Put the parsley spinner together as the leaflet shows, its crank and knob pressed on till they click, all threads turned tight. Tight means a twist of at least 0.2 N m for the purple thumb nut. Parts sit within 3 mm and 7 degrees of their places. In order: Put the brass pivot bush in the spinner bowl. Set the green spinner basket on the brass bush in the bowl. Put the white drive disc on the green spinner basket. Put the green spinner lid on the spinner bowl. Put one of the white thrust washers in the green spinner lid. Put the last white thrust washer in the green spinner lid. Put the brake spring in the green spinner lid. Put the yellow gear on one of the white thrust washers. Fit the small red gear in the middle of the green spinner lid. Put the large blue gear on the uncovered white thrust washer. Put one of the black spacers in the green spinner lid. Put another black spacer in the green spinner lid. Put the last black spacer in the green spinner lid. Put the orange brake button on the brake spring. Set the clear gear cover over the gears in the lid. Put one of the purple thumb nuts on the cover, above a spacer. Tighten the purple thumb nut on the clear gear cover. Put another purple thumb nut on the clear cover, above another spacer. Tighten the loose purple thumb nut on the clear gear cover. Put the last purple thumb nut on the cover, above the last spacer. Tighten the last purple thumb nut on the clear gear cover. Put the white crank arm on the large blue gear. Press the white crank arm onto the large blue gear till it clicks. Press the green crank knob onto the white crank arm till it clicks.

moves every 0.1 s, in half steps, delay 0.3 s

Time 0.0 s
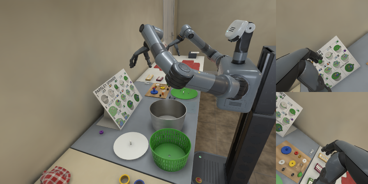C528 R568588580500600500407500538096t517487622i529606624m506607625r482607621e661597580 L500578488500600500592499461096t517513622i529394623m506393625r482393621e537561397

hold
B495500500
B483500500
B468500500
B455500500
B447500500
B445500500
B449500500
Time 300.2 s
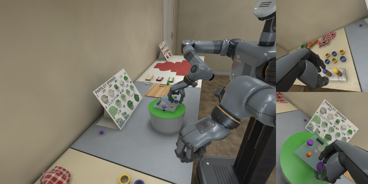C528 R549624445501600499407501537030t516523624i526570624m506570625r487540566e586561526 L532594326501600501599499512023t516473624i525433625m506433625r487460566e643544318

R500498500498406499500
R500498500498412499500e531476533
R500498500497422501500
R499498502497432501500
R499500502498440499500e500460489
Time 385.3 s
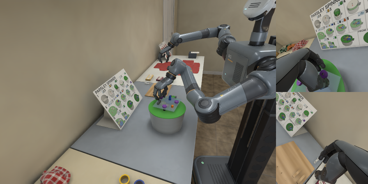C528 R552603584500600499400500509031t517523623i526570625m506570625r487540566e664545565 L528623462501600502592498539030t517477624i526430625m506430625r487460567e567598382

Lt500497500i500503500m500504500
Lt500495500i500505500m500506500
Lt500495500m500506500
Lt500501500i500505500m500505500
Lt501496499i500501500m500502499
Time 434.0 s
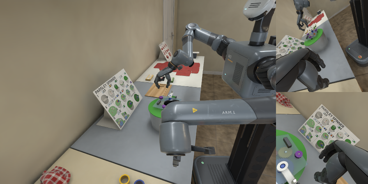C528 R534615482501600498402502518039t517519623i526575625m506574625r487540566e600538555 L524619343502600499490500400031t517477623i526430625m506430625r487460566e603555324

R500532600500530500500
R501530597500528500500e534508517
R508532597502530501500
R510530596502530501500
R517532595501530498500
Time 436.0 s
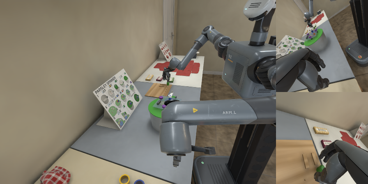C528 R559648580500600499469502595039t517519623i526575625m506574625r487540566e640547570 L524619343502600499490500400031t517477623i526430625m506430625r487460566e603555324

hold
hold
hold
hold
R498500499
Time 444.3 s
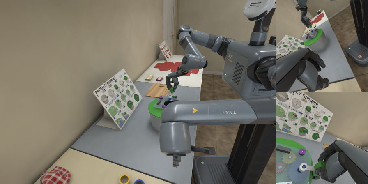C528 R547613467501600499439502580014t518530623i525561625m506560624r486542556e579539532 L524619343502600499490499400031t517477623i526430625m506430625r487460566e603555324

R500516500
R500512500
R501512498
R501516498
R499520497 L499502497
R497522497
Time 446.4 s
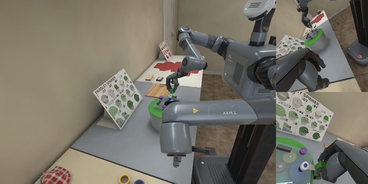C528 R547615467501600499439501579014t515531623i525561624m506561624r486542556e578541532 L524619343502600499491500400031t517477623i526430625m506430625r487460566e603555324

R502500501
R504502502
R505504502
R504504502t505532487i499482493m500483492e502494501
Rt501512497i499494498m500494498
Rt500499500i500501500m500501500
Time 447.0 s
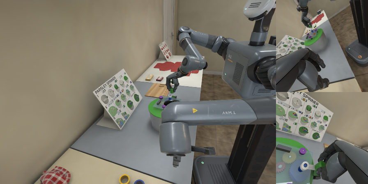C528 R547615467501600499439501580014t516531623i525561624m506561624r486542556e579541532 L524619343502600499490499400031t517477623i526430625m506430625r487460566e603555324

hold
Rt500499499i500502500m500502499
Rt500499500i500502500m500502500
Rt500496500i501505500m500506500r500499502
Rt501495500i501507500m500507500r500499505 L503498499
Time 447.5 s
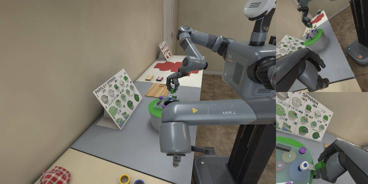C528 R547616467501600499439501580018t516528623i525563625m506563625r486542556e579540532 L524619343502600499490499400031t517477623i526430625m506430625r487460566e602555324

Rt501497501i500505500m500505500r500499505
Ri500502500m500502500r500499506
Rr500499505 L500500500
Rt500501500r500499504
Rr500500503
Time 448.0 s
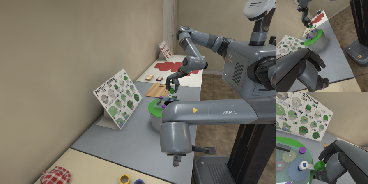C528 R548616467501600499439501580031t516523623i526570625m506570625r487541561e579540532 L524619343502600499490499400031t517477623i526430625m506430625r487460566e603554324

L499500502
hold
R502498501t500497500i500502500m500502500
R502482501m500503500
R498464499i500502500m500502500
R492454494500496500500t500497500i500504500m500503500
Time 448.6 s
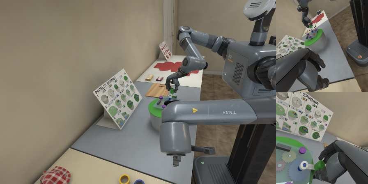C528 R547616467501600499439501580030t517524624i526570625m506570625r487540567e579540532 L524619343502600499490499400031t517477623i526430625m506430625r487460566e603555324

R482456486500492500500t500504500i500497500m500497500
R463482471500484500500t501509499m500496499r500500499
R443512455500474500500t500503500i500498500m500498500r500499500
R433530449500470500500t501506499i500497499m500497499r500500499
R433534449500470500500t500498500i500499500m500499500r500500501e477518462
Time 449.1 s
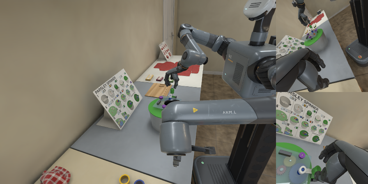C528 R545606465501600499436501577033t516522624i526572625m506572625r487540567e580536532 L524619343502600499490499400031t517477623i526430625m506430625r487460566e603555324

R439530454500472500500
R450526460499476502500
R461522470497480501500
R470516478497486501500
R483510488499492502500 L500500500
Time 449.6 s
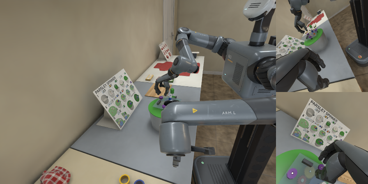C528 R527613452502600500418501557027t517525623i526569625m506569624r487540567e574541522 L524619343502600499490499400031t517477623i526430625m506430625r487460566e603555324

hold
hold
hold
hold
R500514500
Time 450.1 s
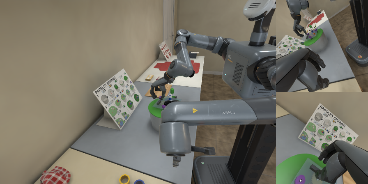C528 R522617448501600500413501550028t517524623i526569625m506569624r487540567e572544519 L524619343502600499490499400031t517477623i526430625m506430625r487460566e603555324

R503528499
R503528499
R500522500
R499518502
R502516501
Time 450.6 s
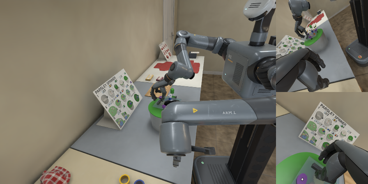C528 R522619448501600500413501550028t517524623i526569625m506569624r487540567e572545519 L524619343502600499490499400031t517477623i526430625m506430625r487460566e603555324

hold
R500502500
hold
Rt500504500i500495500m500496500
hold
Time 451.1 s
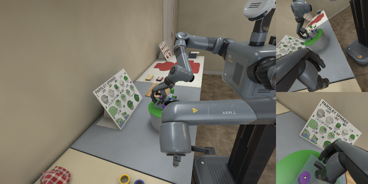C528 R522624448501600500413501550028t517524623i526569625m506569624r487540567e571548518 L524619343502600499490499400031t517477623i526430625m506430625r487460566e603555324

Rt500504500i499495500m500496500
Rt500503500i499495500m500496500
Rt500503500i499495500m500496500
Rt500503500i499494500m500496500
Rt500503500i499494499m500496500
Rt500504500i500496499m500496500
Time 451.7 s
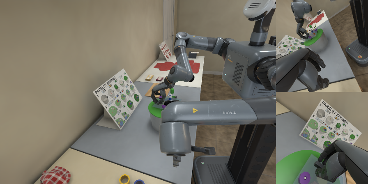C528 R523624448501600500413501550017t517529623i525562625m506563624r487540567e571548518 L524619343502600499490499400031t517477623i526430625m506430625r487460566e603555324

Rt500504500i500500499m500495500
Rt500499500m500495500
Rt500504499i500497499m500499499r500500499
Rt501511496i499492498m500496497r500500497
Rt502519493i499490497m500493495
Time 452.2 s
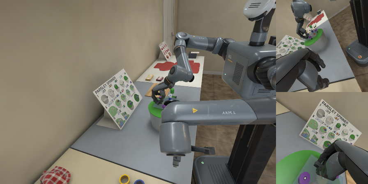C528 R522624448501600500413501550009t517532624i525559625m506558625r487540567e571548518 L524619343502600499490499400031t517477623i526430625m506430625r487460566e603555324

Rt502519494i499490497m500492496r500500497
Rt502518494r500500497
Rr500500497
Ri499490496r500500497
Rr500500497
hold
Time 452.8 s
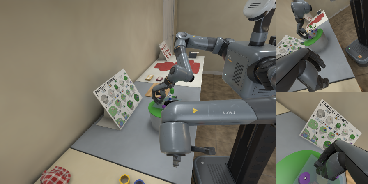C528 R522624448501600500413501550007t517534623i524557625m506557624r487540564e571548518 L524619343502600499490499400031t517477623i526430625m506430625r487460566e603555324

Rr500501497
R503500503500498500500
R503500503500496500500
R505498504r500501499
R505498504500498500500
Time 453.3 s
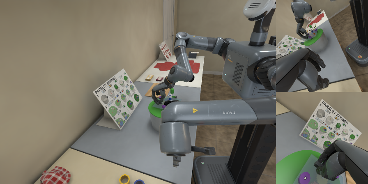C528 R522624448501600500413501550007t517534623i524557624m506557624r487541559e571548518 L524619343502600499490499400031t517477623i526430625m506430625r487460566e603555324

hold
hold
R501500498
hold
R501498498
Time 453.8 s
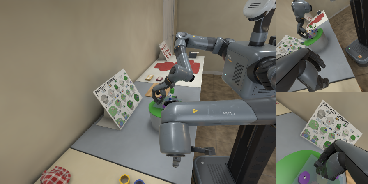C528 R523624448501600499412501548007t517534623i524557625m506557624r487542557e572548520 L524619343502600499490500400031t517477623i526430625m506430625r487460566e603555324

hold
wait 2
R501498498
hold
Re501492498 L503500499
hold
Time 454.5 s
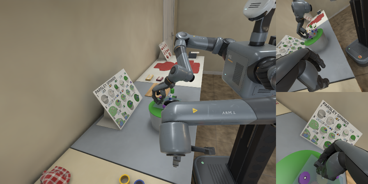C528 R523624448501600499412501548007t517534623i524557624m506557624r487542557e572548519 L524619343502600499490499400031t517477623i526430625m506430625r487460566e603555324

hold
hold
R498498499
hold
L499498502
R499498502
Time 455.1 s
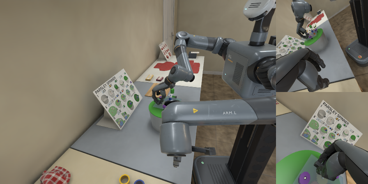C528 R523624447501600499412501548007t517534623i524557624m506557624r487542557e572547519 L524619343502600499490499400031t517477623i526430625m506430625r487460566e603555324

hold
L500500500
Rt502513496i499492497m500495498r500501500
Rt501505499i500497499m500498499r500501500
Rt500499500i500501500m500501500r500499500
Rt500499500i500501500m500501500r500499500
Rt500499500i500502500m500502500
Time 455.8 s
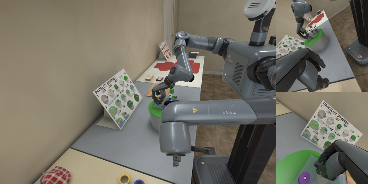C528 R523624447501600499412501548008t517533623i524558625m506558624r486543557e571547519 L524619343502600499490499400031t517477623i526430625m506430625r487460566e603555324

Rt500498500i500502500m500502500
Rt500496500i500504500m500504500
hold
Rt500499500i500504500m500504500r500499504
Rr500498506
Rr500498506
Ri500501500r500500506
hold
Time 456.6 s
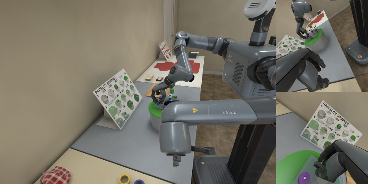C528 R523624447501600500412501548018t517528624i525563625m506563624r487541558e572547519 L524619343502600499490499400031t517477623i526430625m506430625r487460566e603555324

hold
Rr500500501
R500496500t500497500i500503500m500503500
R502478501
R502458505
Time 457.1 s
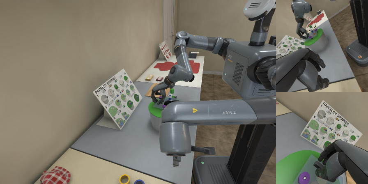C528 R523624447501600500412501548020t517529624i525565625m506565624r487540566e572547519 L524619343502600499490499400031t517477623i526430625m506430625r487460566e603555324

R507448523t500496500i500503500m500504500
R515448546t500497500m500502500
R520450568t500493500i501507500m500507500e538466567
R525452583t500488500i501512500m500511500e550466576
R527454588t500484500i501515500m500516500e559472580
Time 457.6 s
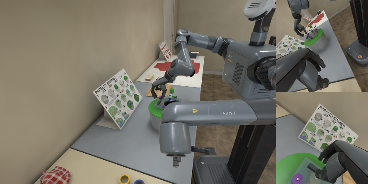C528 R524615451500600499412501548028t517525624i526569625m506569624r487540566e573544522 L524619343502600499490500400031t517477623i526430625m506430625r487460566e603555324

R528454586t500485500i501514500m500515500e563478576
R525458578i501509500e564482567
R520464570e559486554
R517470556
R512478538 L501500498
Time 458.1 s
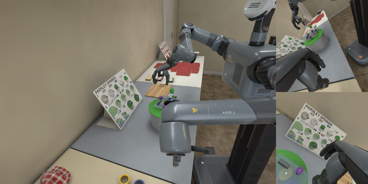C528 R530602473500600499412501548064t517507624i527587625m506588625r487540566e587536542 L524619343502600499490500400031t517477623i526430625m506430625r487460566e602555324

R506490520
hold
hold
L499500502
hold
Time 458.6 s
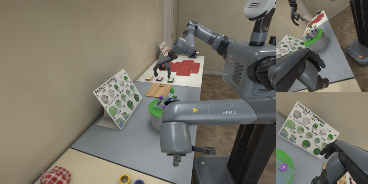C528 R534596484501600499412501548070t517504624i527590625m506590624r487540566e599534552 L524619343502600499490499400031t517477623i526430625m506430625r487460566e603555324

hold
R499500502
R499500502
hold
hold
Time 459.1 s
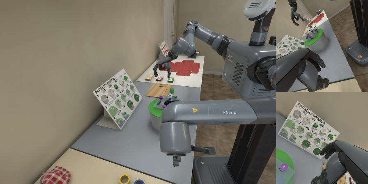C528 R534596484501600499412501548070t517504624i527590625m506590624r487540566e599534552 L524619343502600499491499400031t517477623i526430625m506430625r487460566e603555324

hold
hold
hold
hold
hold
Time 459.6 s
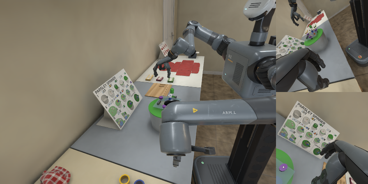C528 R534596484501600499412501548070t517504624i527590625m506590624r487540566e599534552 L524619343502600499490499400031t517477623i526430625m506430625r487460566e603555324

hold
hold
hold
hold
hold
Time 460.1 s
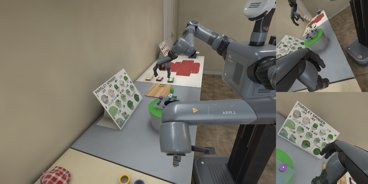C528 R534596484501600499412501548070t517504624i527590625m506590624r487540566e599534552 L524619343502600499490499400031t517477623i526430625m506430625r487460566e603555324

done
